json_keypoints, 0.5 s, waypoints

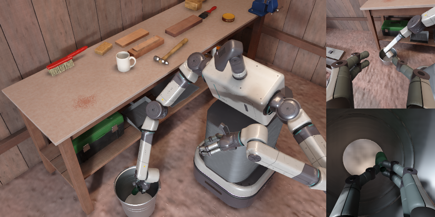R 613 -308 185, 13 -42 -90, -39 -85 34, 2, tips 0 -8 145, 12 11 146, -12 9 146. L 538 82 874, 32 -75 -58, -95 -26 -19, 51, tips 0 35 146, 12 -34 146, -12 -34 147. Camera 1249 545 1890, -51 -51 -69, -70 71 -1
{"right": {"points": [597.5, -258.2, 292.9, 616.9, -298.8, 181.2, 608.4, -317.3, 188.5], "thumb": [0.0, -8.5, 144.8], "index": [11.5, 11.0, 145.7], "middle": [-11.5, 9.4, 145.8]}, "left": {"points": [498.8, 172.4, 942.8, 503.8, 72.9, 866.9, 571.3, 91.7, 880.2], "thumb": [0.0, 34.8, 145.5], "index": [11.5, -33.6, 146.4], "middle": [-11.5, -33.6, 146.5]}}

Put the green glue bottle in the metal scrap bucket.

{"right": {"points": [603.4, -280.4, 269.8, 621.9, -318.9, 157.2, 614.0, -336.2, 163.6], "thumb": [0.0, 16.9, 130.5], "index": [11.5, -12.6, 133.0], "middle": [-11.5, -11.7, 134.7]}, "left": {"points": [499.0, 172.4, 942.2, 503.6, 72.8, 866.4, 571.6, 91.7, 879.7], "thumb": [0.0, 34.5, 145.5], "index": [11.5, -33.3, 146.4], "middle": [-11.5, -34.6, 146.5]}}
